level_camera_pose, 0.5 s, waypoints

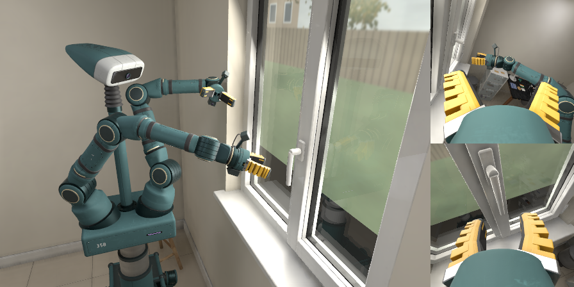R 157 434 871, 93 36 7, 8 0 -100, 55. L 14 279 1164, 13 7 -99, -92 -36 -15, 87. Camera 1807, 0 38 93, 100 0 0
R539608468593536507508500400055 L504570541513507401408464485087

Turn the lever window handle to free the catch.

R559613469593536507507501400015
